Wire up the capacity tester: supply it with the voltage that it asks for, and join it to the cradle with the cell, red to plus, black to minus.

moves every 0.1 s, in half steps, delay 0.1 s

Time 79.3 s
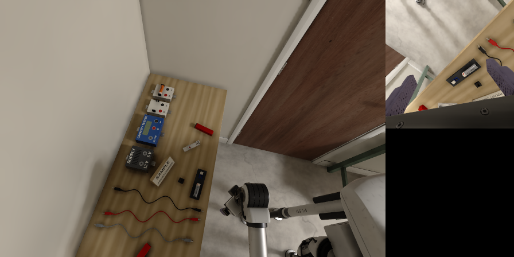C563 R553706275500600507426505433110e561668184

hold
R500496500
R500486500e500486500
R500470500e500468500
R500456500e500456500
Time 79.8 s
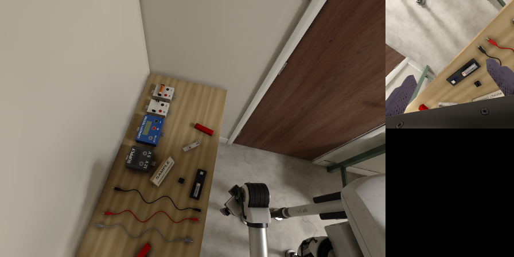C563 R553704275500600507426505433110e561667184

R500446500e500452502
R500444500e502450502
R500450500e500452502
R500454500e500454500
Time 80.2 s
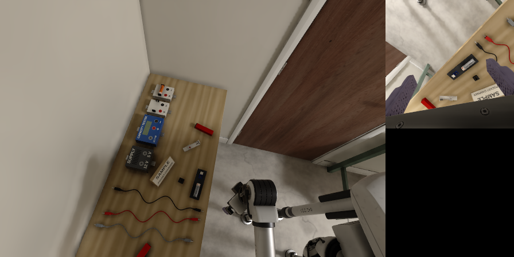C563 R553693275500600507426505433110e561658184

R500458500e500456500
R500460500e500458500
R500458500e500458500
R500458500e500458500
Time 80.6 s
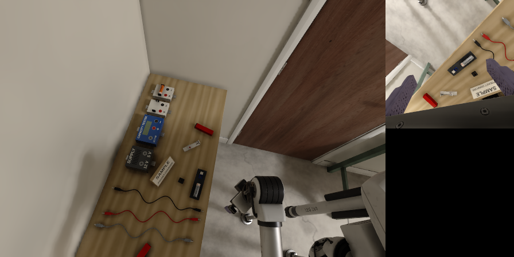C563 R553684275500600507426505433110e561649184

R500458500e500458500
R500462500e500460500
R500472500e498464498
R500486500e498478498
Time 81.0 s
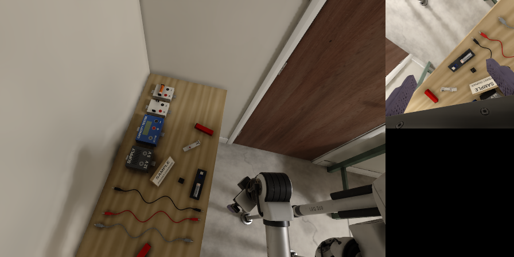C563 R553676276500600507426505433110e561640184

hold
hold
hold
hold
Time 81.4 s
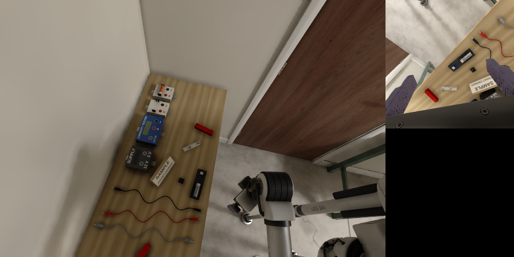C563 R553675275500600507426505433110e561637184

hold
B501498499
B502494498
B503489496
B505484495
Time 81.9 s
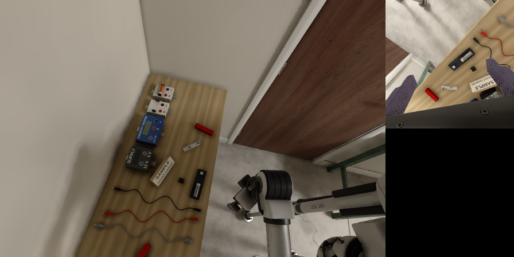C563 R553675277500600507426505433110e560637185

B507479493
B508474492
B509469490
B511466489
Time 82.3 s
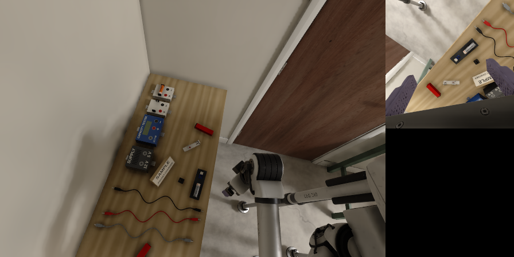C563 R549675288500600507425505434110e556637195

B512463487
B512460486
B513458486
B513456486
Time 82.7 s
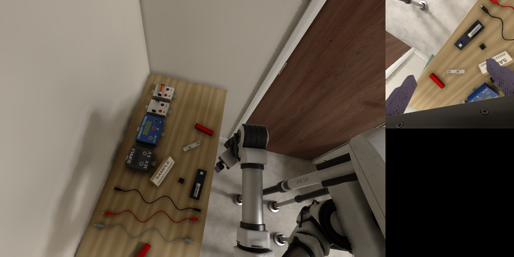C563 R544675308501600507422505437110e547637214

B514455485
B514454485
B514454485
B514455485
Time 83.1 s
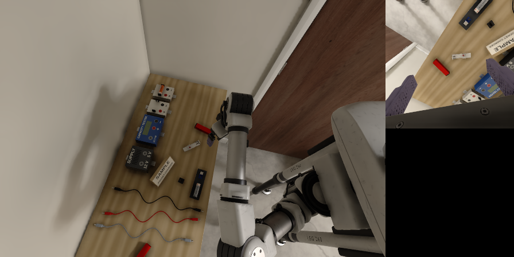C563 R538675332501600507420505441110e537637237

B513457485
B513459486
B512461487
B511463488
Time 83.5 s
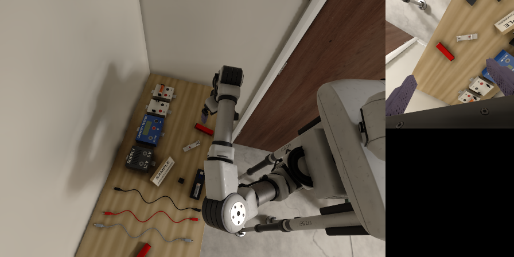C563 R534675352501600507417505444110e529637261

B510467489
B509471490
B508476492
B506480493
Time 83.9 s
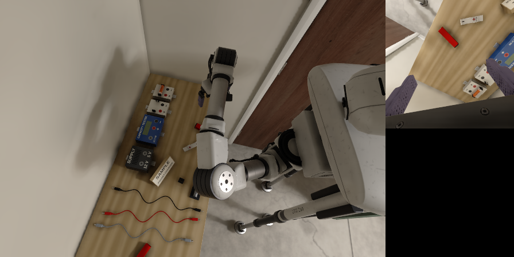C563 R531675372502600507416505447110e523637279

B505485495
B503490497
hold
hold
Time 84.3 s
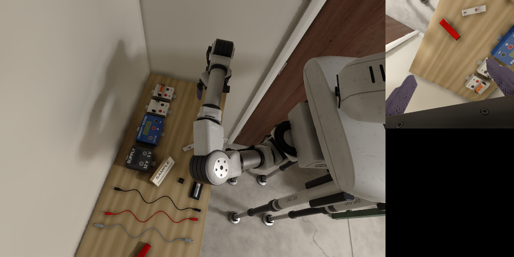C563 R530675379502600507415505448110e520637288

hold
hold
hold
hold
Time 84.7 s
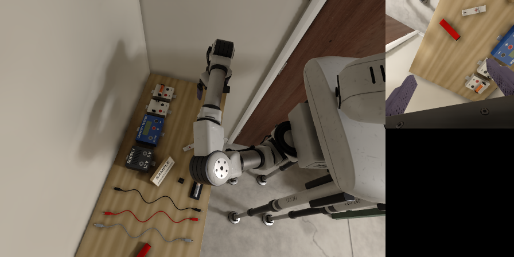C563 R530675379502600507415505448110e521637288

hold
R488492495507498502460
R471480491516496506460
R446462481534492510460
R427448473549488514500
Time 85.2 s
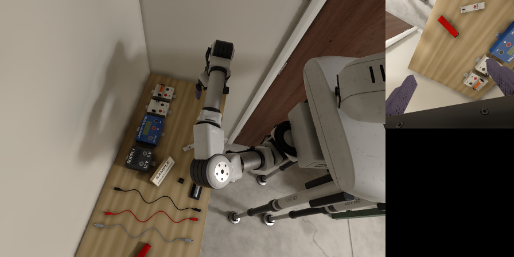C563 R528673378499599512415506447110e521638284

R414436468562482515500
R409428465566476516460
R406422462568470516460
R407418460569468513460
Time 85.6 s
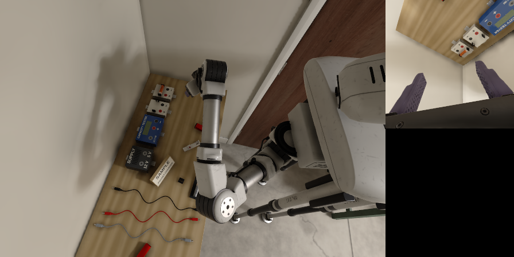C563 R511660372486586549421520442072e527653265

R408416455569468511469e530598447
R407416451568468507500
R409416449567468506500
R410414445567468504500
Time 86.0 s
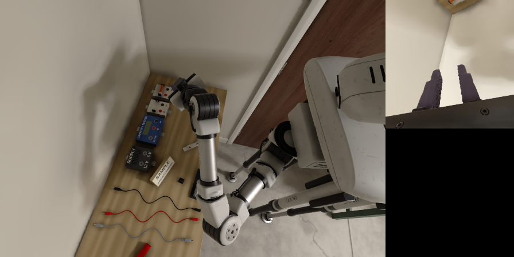C563 R492643363465552578432543440026e534672253

R410412440567470504500
R409412436567472504500
R410414430569472503500
R411416428569474503500
